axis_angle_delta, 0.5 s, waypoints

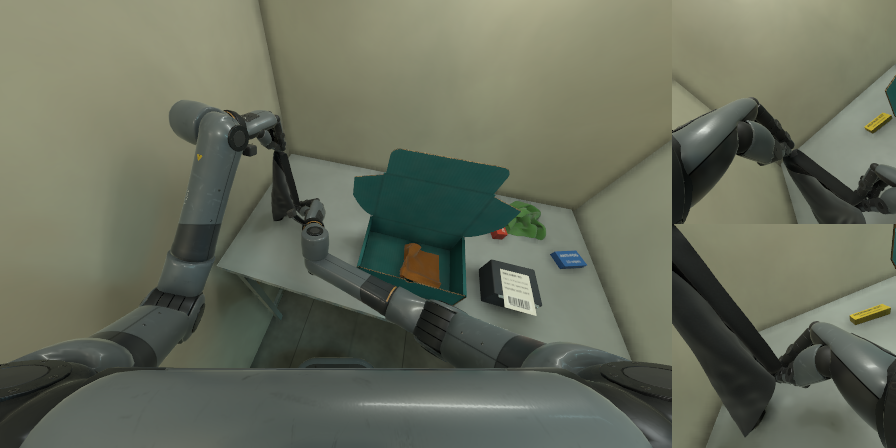R 620 126 92, 54 67 -51, 77 -63 -1, 0, tips 15 40 125, 24 51 125, 6 51 126, -13 47 121. L 643 154 316, 31 -18 -94, -82 44 -35, 0, tips 15 -45 123, 24 -49 125, 6 -49 125, -13 -48 121. Base. Head 0 54. Camera 123 0 684, 58 0 -81, 0 -100 0

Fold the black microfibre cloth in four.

right position: 0.0 0.0 0.0; rotation: 0.02 -1.00 0.00 0.5; thumb: 0.7 3.9 -2.0; index: -0.2 -2.2 -1.1; middle: 0.0 -1.4 -0.7; ring: 0.0 0.1 0.0
left position: 0.0 0.0 0.0; thumb: 0.4 -1.5 -0.8; index: -0.1 0.9 -0.5; middle: 0.0 0.5 -0.4; ring: 0.0 -0.1 0.0
base: 0.0 0.0 0.0
head: -0.3 -0.2
